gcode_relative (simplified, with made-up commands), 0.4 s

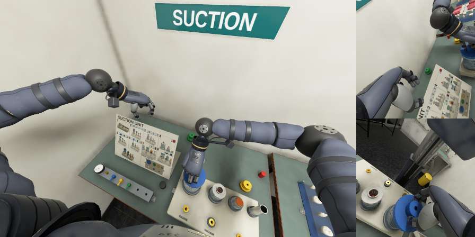R 320 -23 999, 0 0 -100, -98 21 0, 35, tips 15 22 124, 23 71 125, 6 71 125, -10 43 56, -22 42 51. L 480 240 1151, 0 0 -100, -64 77 0, 34, tips 15 -22 125, 24 -71 125, 7 -71 126, -10 -41 65, -21 -39 60. Base. Camera 129 15 1541, 67 13 -73, 19 -98 0

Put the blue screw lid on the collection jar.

T1 G91 G1 X0.0 Y0.1 Z-7.2 A0.0 B0.0 C0.0 S19.2
T1 M100 (thumb) 1.0 3.1 -1.0
T1 M100 (index) 0.2 -3.1 -0.2
T1 M100 (middle) -0.1 -1.7 -0.2
T2 G91 G1 X0.0 Y0.0 Z0.0 A0.0 B0.0 C0.0 S33.5
